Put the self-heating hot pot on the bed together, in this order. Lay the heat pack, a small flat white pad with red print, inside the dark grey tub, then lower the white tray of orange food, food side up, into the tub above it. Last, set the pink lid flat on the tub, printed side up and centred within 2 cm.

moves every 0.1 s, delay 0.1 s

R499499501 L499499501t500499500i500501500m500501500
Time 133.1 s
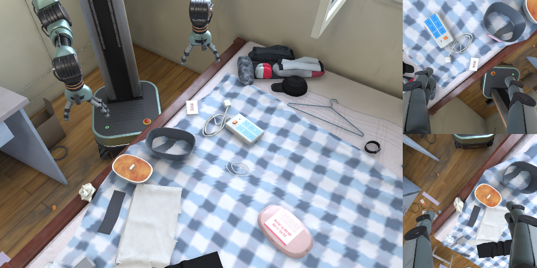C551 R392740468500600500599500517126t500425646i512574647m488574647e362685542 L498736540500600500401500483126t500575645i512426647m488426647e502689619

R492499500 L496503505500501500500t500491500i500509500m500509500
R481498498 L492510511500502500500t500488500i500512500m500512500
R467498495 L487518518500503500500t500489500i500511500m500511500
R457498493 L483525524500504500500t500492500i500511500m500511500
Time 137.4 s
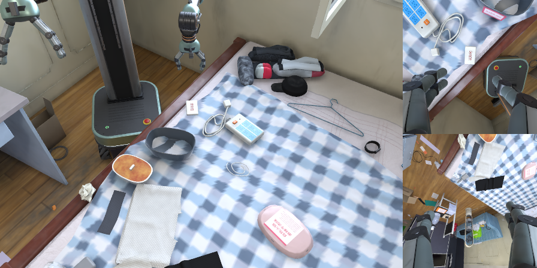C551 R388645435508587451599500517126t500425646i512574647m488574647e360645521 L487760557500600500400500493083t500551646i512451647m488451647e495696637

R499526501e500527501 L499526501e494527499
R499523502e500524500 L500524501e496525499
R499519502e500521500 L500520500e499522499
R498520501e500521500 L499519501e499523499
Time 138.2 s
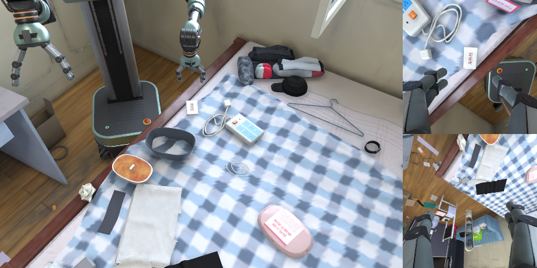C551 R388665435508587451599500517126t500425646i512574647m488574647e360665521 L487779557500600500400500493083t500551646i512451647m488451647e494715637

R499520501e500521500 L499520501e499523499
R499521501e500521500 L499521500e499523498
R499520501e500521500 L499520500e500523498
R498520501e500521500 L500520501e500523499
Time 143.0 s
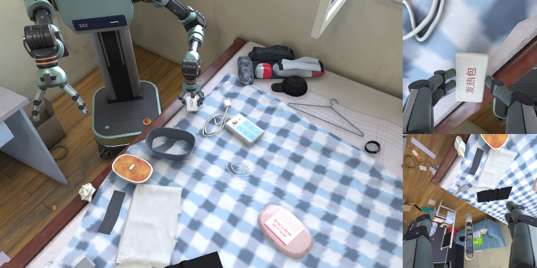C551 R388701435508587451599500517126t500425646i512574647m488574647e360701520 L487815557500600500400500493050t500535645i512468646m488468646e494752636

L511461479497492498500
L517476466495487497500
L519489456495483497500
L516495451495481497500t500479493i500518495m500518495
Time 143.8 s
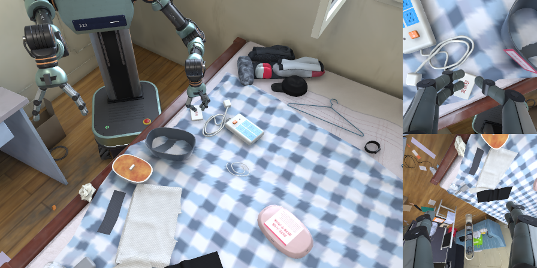C551 R388701435508587451599500517126t500425646i512574647m488574647e360701520 L495799528506600492409502459025t500522644i512479645m488479645e488761609

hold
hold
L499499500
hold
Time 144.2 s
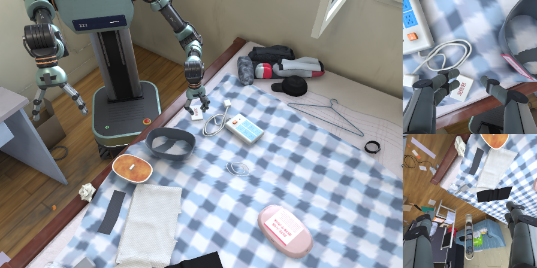C551 R388701435508587451599500517126t500425646i512574647m488574647e360701521 L494799526506599492409502458037t500528646i512473647m488474646e487762608

hold
L499499502t500501500m500499500
L499501508501503500500t500509500i500491500m500491500
L498505515502507501500t500517500i500483500m500482500
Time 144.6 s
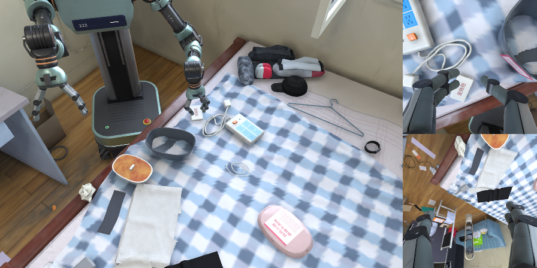C551 R388701435508587451599500517126t500425646i512574647m488574647e360701521 L494799526506599492409502458037t500528646i512473647m488473646e487762608

L497508523503510501500t500521500i500479500m500479500
L496511529503513502500
L496513533504515502500
L497516534504515503500
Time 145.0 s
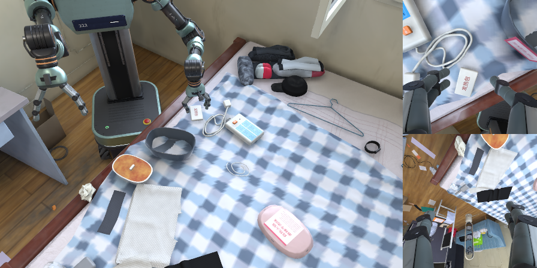C551 R388701435508587451599500517126t500425646i512574647m488574647e360701520 L493803535504600495405502470077t500548646i512453647m488453647e491759616

L497519528504513503500
L498521520502509502500
L498519511501505501500
L499515505
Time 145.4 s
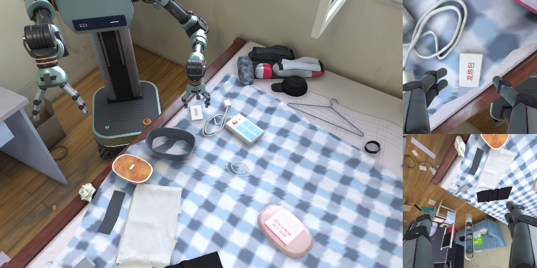C551 R388701435508587451599500517126t500425646i512574647m488574647e360701520 L492811546500600499401500489083t500551646i512451647m488451646e494755626

L499508501
hold
hold
hold
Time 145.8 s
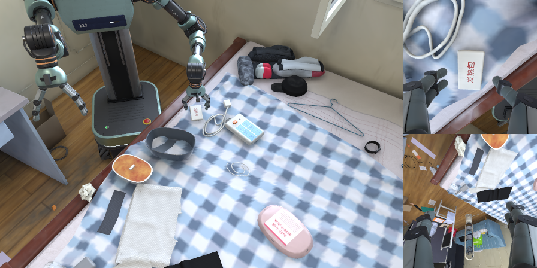C551 R388701435508587451599500517126t500425646i512574647m488574647e360701520 L492815548500600500400500490083t500551646i512451647m488451646e492757627

L499508501
L499517501
L499520501
L500518500
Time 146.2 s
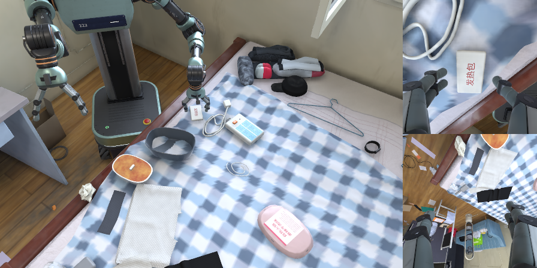C551 R388701435508587451599500517126t500425646i512574647m488574647e360701520 L492820548500600500400500490083t500551646i512451647m488451646e490758627

L500513500
L499508500
hold
Li500499500
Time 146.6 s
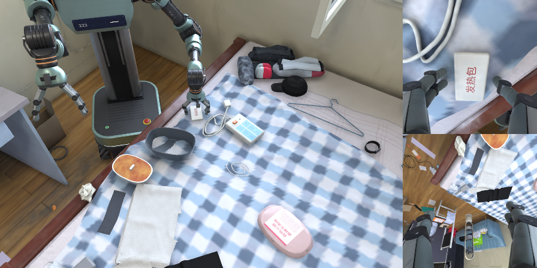C551 R388701435508587451599500517126t500425646i512574647m488574647e360701520 L492824548500600500401500490083t500551646i512450647m488450646e486761627

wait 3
Lt500496500i500504500m500505500
Lt500488500i500512500m500513500
Li500513500
Lt500490500i500513500m500513500
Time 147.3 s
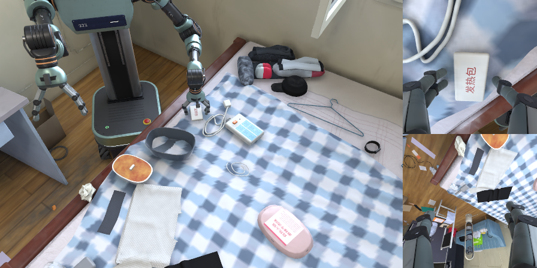C551 R388701435508587451599500517126t500425646i512574647m488574647e360701520 L492824547500600500400500490078t500548646i512453646m488453646e486761627

Lt500494500i500512500m500512500
Lt500491500i500512500m500512500
Lt500489500m500505500
Lt500496499i500502500m500502500
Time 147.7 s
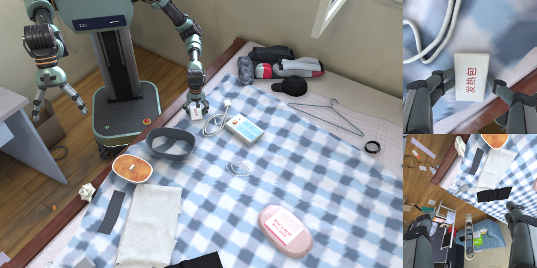C551 R388701435508587451599500517126t500425646i512574647m488574647e360701520 L492824547500600499400500490056t500540646i512466646m488466646e486761627

Lt500486497i500509498m500510498
Lt500476494i500517496m500518496
L499500501t500474493i500520495m500520495
L499493501t500473493i500522495m500522495
L499482501i500522495m500522495
L499467501
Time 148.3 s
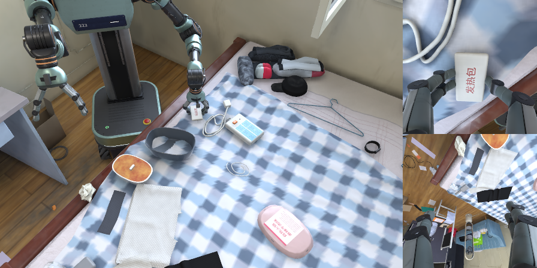C551 R388701435508587451599500517126t500425646i512574647m488574647e360701520 L492824547500600500400500490050t500536645i512468646m488468646e487761627

L499457500500499500500
L501452494500497500500
L503455486499494499500
L505469470497489499500
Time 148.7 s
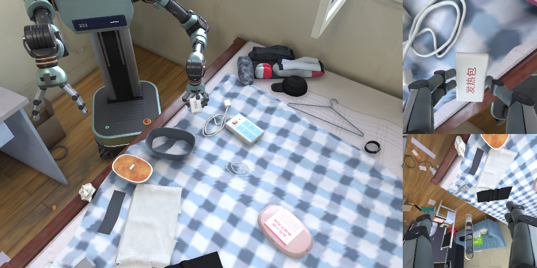C551 R388701435508587451599500517126t500425646i512574647m488574647e360701520 L492808547500600499401500488050t500536645i512468646m488469646e496754626

L505484457496484499500
L499493451496482499500
L491494450497483500500
L482495451499486500500
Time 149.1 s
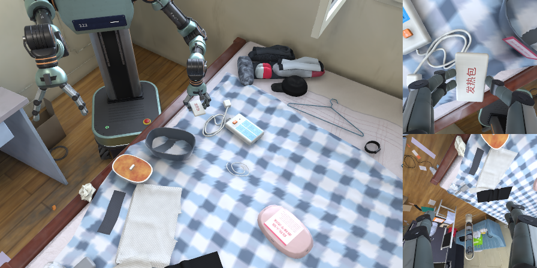C551 R388701435508587451599500517126t500425646i512574647m488574647e360701520 L494800530502600495405500468050t500536645i512468646m488469646e490760611

L475495452500489501500
L470496456501491501500
L467496460502493501500
L463496463502496500500
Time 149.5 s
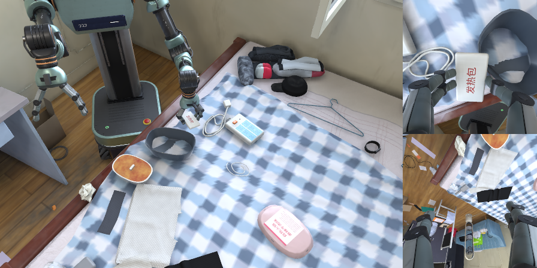C551 R388701435508587451599500517126t500425646i512574647m488574647e360701521 L485798510501600495412499452050t500536645i512468646m488469646e472765588

L460497463502497500500
L462502468502498500500
L468508474
L479514484500499500500
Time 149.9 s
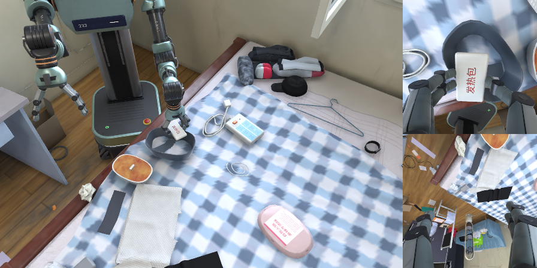C551 R388701435508587451599500517126t500425646i512574647m488574647e360701521 L469798496500600499415500448050t500536645i512468646m488469646e455762571

L491516493
L498512499
hold
hold
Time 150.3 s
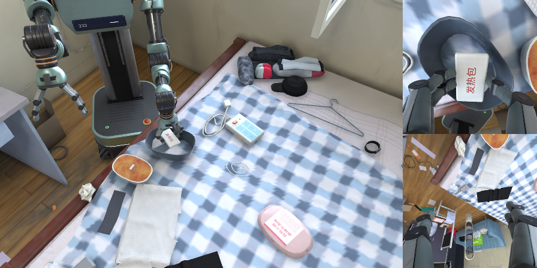C551 R388701435508587451599500517126t500425646i512574647m488574647e360701521 L463804491500600500415500447050t500536645i512468646m488469646e450760568

hold
hold
L499510501
L499521501
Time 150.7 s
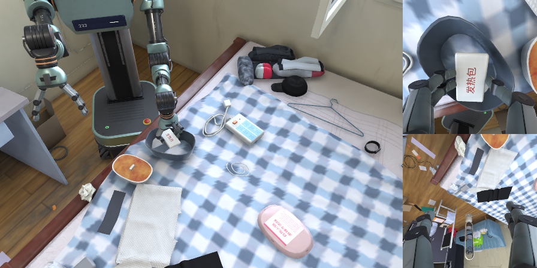C551 R388701435508587451599500517126t500425646i512574647m488574647e360701521 L463804491500600499415500447050t500536645i512468646m488469646e450761568

L498530502
L498531501499499500500
L498527502
L499518501
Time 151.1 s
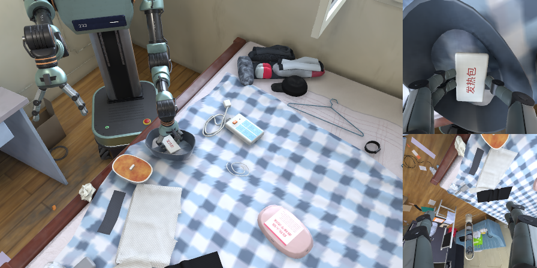C551 R388701435508587451599500517126t500425646i512574647m488574647e360701521 L463817491500600499416500446050t500536645i512468646m488469646e450762570

L499511501
L499507501
hold
hold
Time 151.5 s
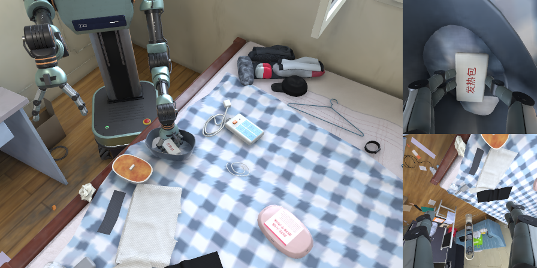C551 R388701435508587451599500517126t500425646i512574647m488574647e360701521 L463822491500600499416500446050t500536645i512468646m488469646e449762571

Lt500480496i500516497m500516497
Lt500493499i500505499m500505499
Lt500501500i500499500m500499500
Lt500502500i500498500m500498500
Lt500502500i500497500m500497500
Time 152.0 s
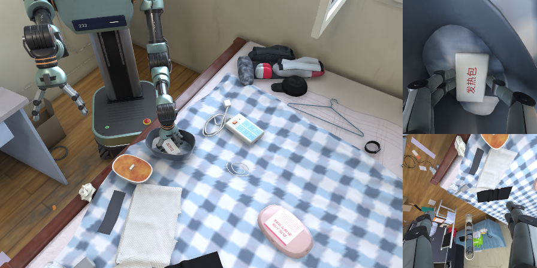C551 R388701435508587451599500517126t500425646i512574647m488574647e360701521 L462822491500600499416500446054t500539645i512467646m488468646e449762571

Lt500502500i500496500m500496500
Lt500504500i500493500m500491501
Lt500504500m500489501
L500500501t500502500m500489501
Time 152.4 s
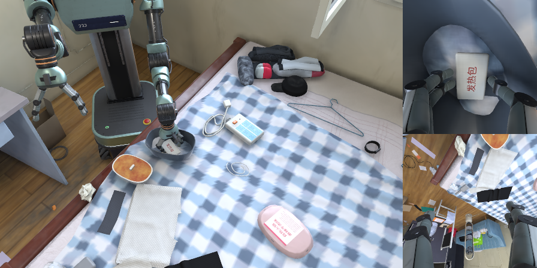C551 R388701435508587451599500517126t500425646i512574647m488574647e360701521 L462822491500600499416500446062t500543645i512461646m488465646e449762571

Lt500499500m500489501
L500500501m500490501
L501494502m500490501
L501485502
L500472501m500499500
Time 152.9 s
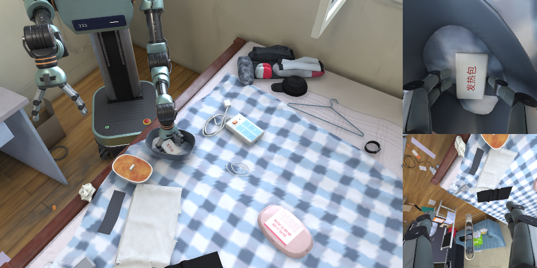C551 R388701435508587451599500517126t500425646i512574647m488574647e360701521 L462821491501600499416500446068t500543645i512459646m488455647e449762571

L499462500m500505499
L499461500
L499466500m500504500
L500480501
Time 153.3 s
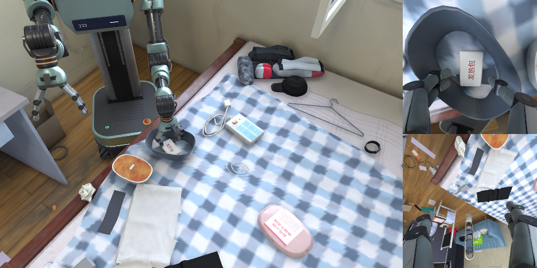C551 R388701435508587451599500517126t500425646i512574647m488574647e360701521 L463808491500600499416500446068t500543645i512459646m488456646e449762570

hold
L500498501m500501500
hold
R498499501 L498498499t500496500i500504500m500504500
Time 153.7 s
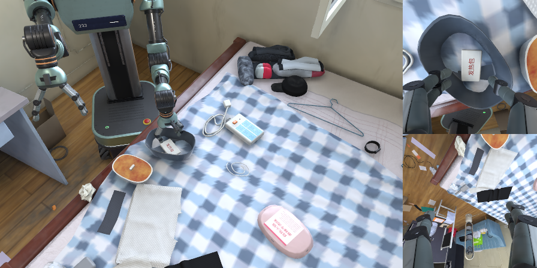C551 R388701435508587451599500517126t500425646i512574647m488574647e360701521 L463803492500600499416500446067t500543645i512459646m488458647e450761569

R490499500 L492493495500505500500t500488500i500512500m500512500
R480499498 L485485489500511500500t500488500i500512500m500512500
R470498495 L477478483500517500500t500489500i500511500m500512500
R465498494 L472472477500522499500t500494499i500504500m500505499
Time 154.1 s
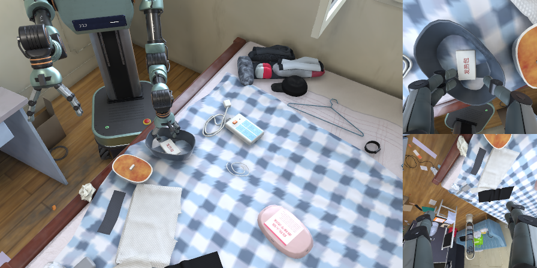C551 R383701434508587451599500517126t500425646i512574647m488574647e358702520 L459799488500600499411500455046t500532645i512469646m488468647e447760567

R469498496 L469469475500525499500t500497500i500502500m500503500
R477498498 L467467474500526500500t500494499i500504499m500505499
R488498499 L467468474500526500500t500486497i500511498m500511498
L467468474500526500500t500497500i500502500m500502500
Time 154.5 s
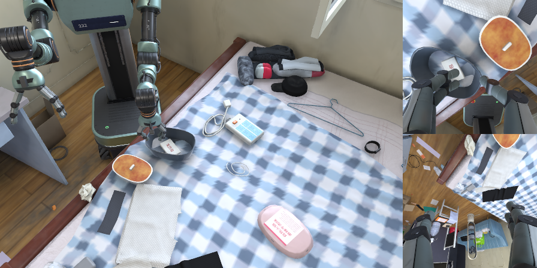C551 R371700432509587451599500517126t500425646i512574647m488574647e351704517 L445787478500600499401500489033t500525645i512474646m488475646e439751556

L467467474500526500500t500505501i500498501m500497501
L468467474500525500500
L470469476500524500500
L472472478500522500500
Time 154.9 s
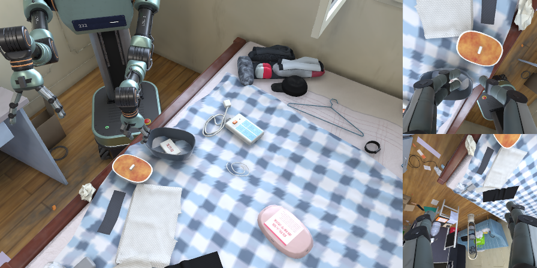C551 R371701432508587451599500517126t500425646i512574647m488574647e350704517 L432774466501600500404501527034t500526645i512475646m488475646e433736545

L478478483500517501500
L484483487500513501500
L491490494499507501500
L497496499499502500500
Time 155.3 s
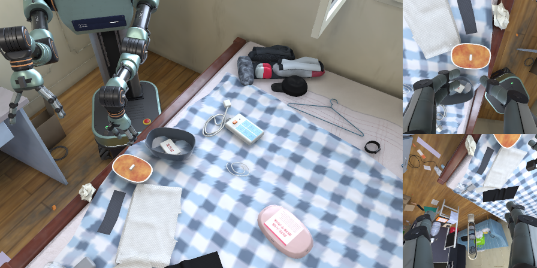C551 R371700432508587451599500517126t500425646i512574647m488574647e350704517 L423766459500600501413500548035t500527645i512475646m488474647e431720538

hold
hold
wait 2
L501499502
R501499501 L502499503
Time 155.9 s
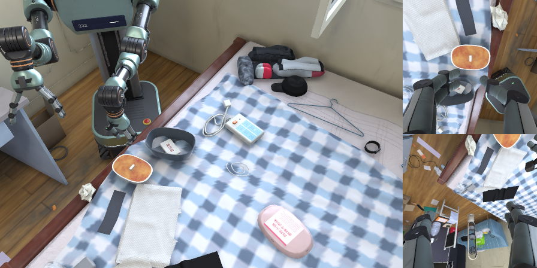C551 R371701432508587451599500517126t500425646i512574647m488574647e350703517 L422765459500600500413500549035t500527645i512475646m488474647e430719538

hold
hold
hold
R500500502 L500500502
R500504502e500506500 L500504502e501502499
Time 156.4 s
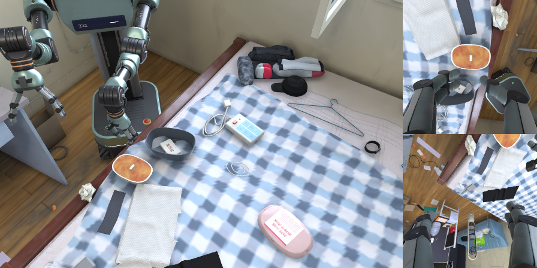C551 R371701432508587451599500517126t500425646i512574647m488574647e350703517 L423765459500600500413500549035t500527645i512475646m488474647e431720538

R500511502e500512500 L500511502e501509499
R500518501e500518500 L500518501e501515499
R500523501e500523500 L500523501e501519499
R500526501e500526500 L500526501e501521499
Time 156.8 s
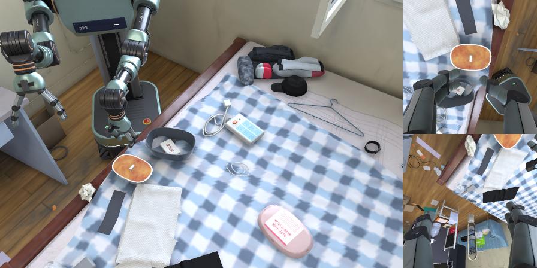C551 R371705432508587451599500517126t500425646i512574647m488574647e350708517 L423770460500600500413500549035t500527645i512475646m488474647e431724538

R500525501e500525500 L500525502e501522499
R500521501e500522500 L500521502e501520499
R500520501e500521500 L500520502e501519499
R500520501e500521500 L500520502e501519499
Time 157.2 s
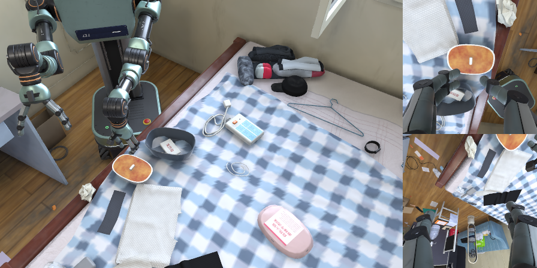C551 R371716432508587451599500517126t500425646i512574647m488574647e350719517 L423781459500600500413500549035t500527645i512475646m488474647e431734538

R500521501e500521500 L500521502e501519499
R500518501e500519500 L500519501e501517499
R500519502e500520500 L500519501e501518499
R500520502e500521500 L501519501e501519499
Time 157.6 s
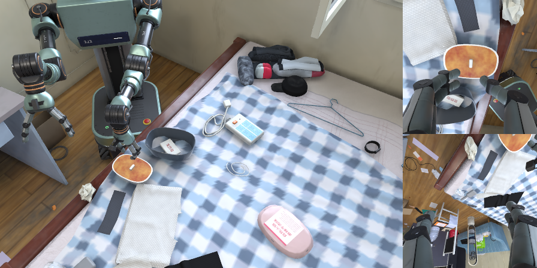C551 R371725432508587451599500517126t500425646i512574647m488574647e350728517 L423790459500600500413500549035t500527645i512475646m488474647e431742538

R500521501e500522500 L501521502e501520499
R500519501e500519500 L500519502e501518499
R500518501e500519500 L500519502e501518499
R500518501e500519500 L500518501e501518499
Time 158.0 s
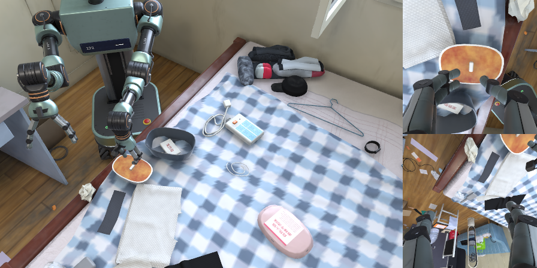C551 R371734432508587451599500517126t500425646i512574647m488574647e350736517 L423799459500600500413500549035t500527645i512475646m488474647e431751538

R500516501e499517499 L500516501e501518498
R500510501e499511499 L500509501e501512498
hold
L500499502
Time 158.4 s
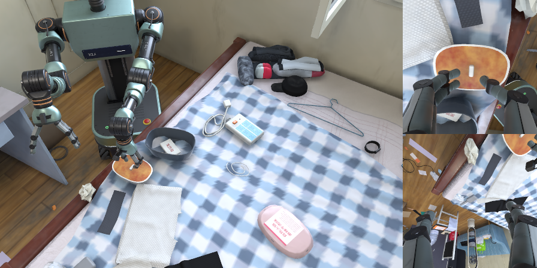C551 R371741432508587451599500517126t500425646i512574647m488574647e350743517 L423805459500600500413500549035t500527645i512475646m488474647e431759538

hold
hold
hold
L500508501
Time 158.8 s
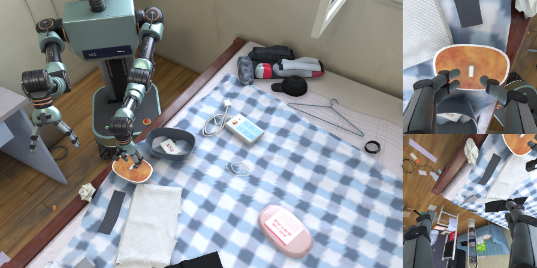C551 R371741432508587451599500517126t500425646i512574647m488574647e350743517 L423805460500600500413500549035t500527645i512475646m488474647e431760538

L500516501
L500519501
L500516500
L500512501
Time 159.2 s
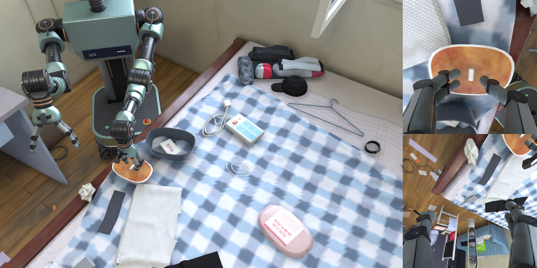C551 R371741432508587451599500517126t500425646i512574647m488574647e350743517 L423811459500600500413500549035t500527645i512475646m488474647e431761538

L500507501
L500503501
L500502501500501501500
hold
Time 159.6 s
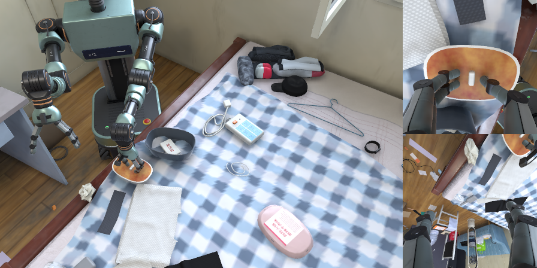C551 R371740432508587451599500517126t500425646i512574647m488574647e350743517 L423814459500600500413500549035t500527645i512475646m488474646e431761538

Li500499501
L500502502500500500500t500500501
Li500498501
hold
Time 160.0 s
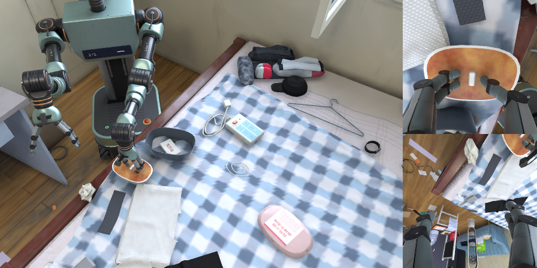C551 R371741432508587451599500517126t500425646i512574647m488574647e350743517 L423814459500600500413500549035t500527645i512475646m488475646e431761538

Lt500496500i500504500m500503500
Lt500495500i500505500m500505500
Lt500494500
Lt500494500i500505500m500505500
Lt500494500i500505500m500505500
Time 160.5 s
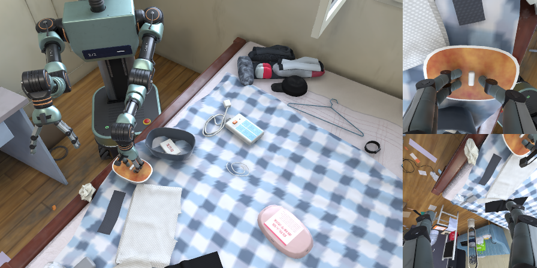C551 R371741432508587451599500517126t500425646i512574647m488574647e350743517 L423814459500600500413500549028t500524646i512478647m488478646e431761538

Lt500494500i500505500m500505500
Lt500494500i500505500m500505500
Lt500494500i500505500m500505500
Lt500494499i500505500m500505500
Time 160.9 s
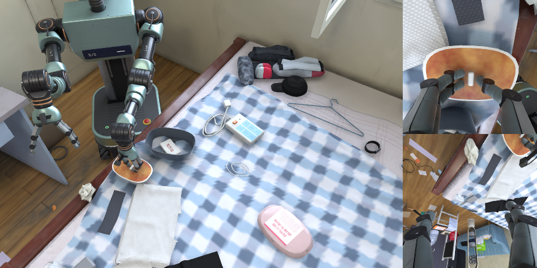C551 R371741432508587451599500517126t500425646i512574647m488574647e350743517 L422814459499600500413499549018t500519646i512484647m488484646e431761538

L501503501t500494499i500505500m500505500
Lt500499500i500505500m500505500
Li500505500m500505500
Lt500498500i500501500m500501500
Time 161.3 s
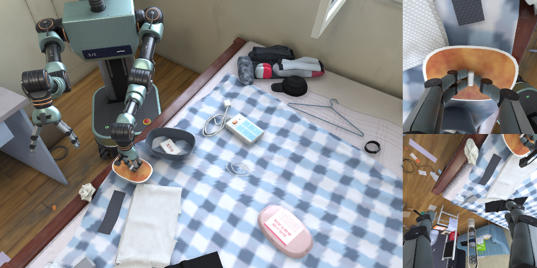C551 R371741432508587451599500517126t500425646i512574647m488574647e350743517 L422814459499600500413499549009t500516646i512489647m488489647e431760538

Lt500488495i500507497m500506497
Lt500479490i500513493m500512493
L501503502t500473486i500518491m500518491
Lt500475487i500518491
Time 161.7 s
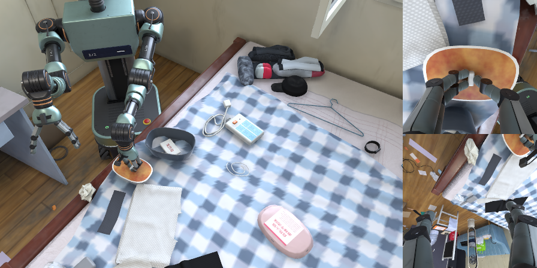C551 R371741432508587451599500517126t500425646i512574647m488574647e350743517 L423814459499600500413500549006t500515645i512491646m488491646e431760538

Lm500517492
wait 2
R500498501 L501501502
R500494501e500495500 L501497502e501492499
R500488501e500489500 L501491502e501486499
R501482501e500484500 L501482501e501480499
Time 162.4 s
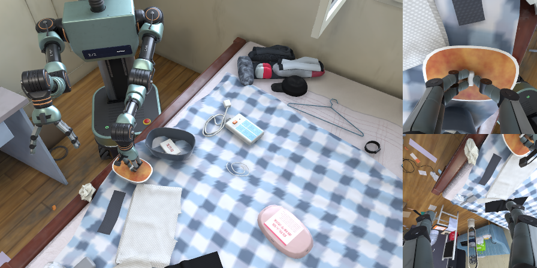C551 R371740432508587451599500517126t500425646i512574647m488574647e350743517 L423814459500600500413500549006t500514645i512491646m488491646e431760538

R500478502e500479500 L500475501e501477499
R500473502e500474499 L499469501e500474498
R500473502e499475499 L499471502e500475499
R500475501e499476500 L500473502e501475499
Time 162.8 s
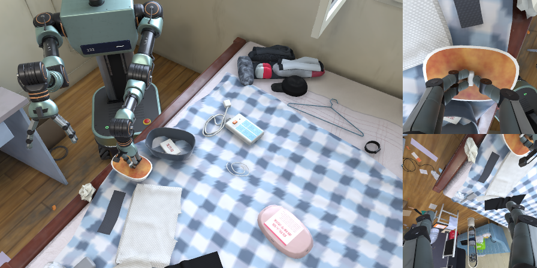C551 R371731432508587451599500517126t500425646i512574647m488574647e350734517 L423805459500600500413500549006t500514645i512491646m488491646e431752538

R500475501e499475500 L501474502e501474499
R500476501e499477500 L500475502e501474498
R500478502e500479500 L500477502e501475499
R500479502e500479500 L500477502e501475499
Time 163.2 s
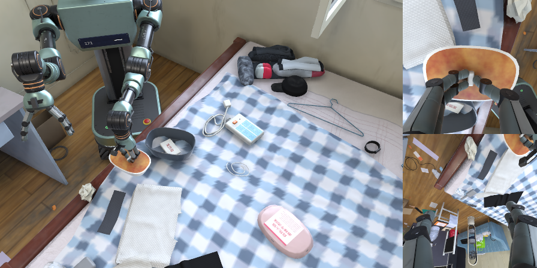C551 R371721432508587451599500517126t500425646i512574647m488574647e350724517 L423795459500600500413500549006t500514645i512491646m488491646e431743538

R500477501e500478500 L500476502e501474499
R500474501e499475500 L500474502e501473498
R500475502e499476500 L500474502e501473498
R500477502e500477500 L500475502e501474498
